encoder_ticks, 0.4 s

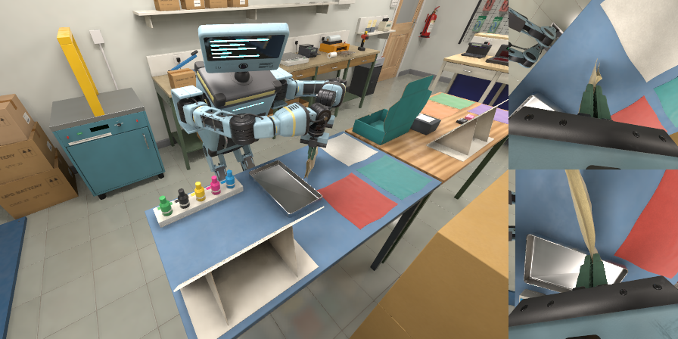R joints 120 -12 -86 66 92 -94 -47, 474 138 137, -1 0 -100, 82 58 -1, 3. L joints 109 68 -73 132 -85 99 11, 372 287 137, 0 -1 -100, 81 59 0, 3. Torso joints 410. Base. Camera 1044 -527 740, -66 42 -63, 54 84 -1
3410,1913,1065,2797,3096,975,1508,3,3289,2818,1219,3554,1081,3176,2172,3,410,0,0,2048

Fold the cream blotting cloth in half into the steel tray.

3407,1901,1068,2731,3086,971,1321,3,3291,2767,1218,3567,1085,3180,2369,4,410,0,0,2048
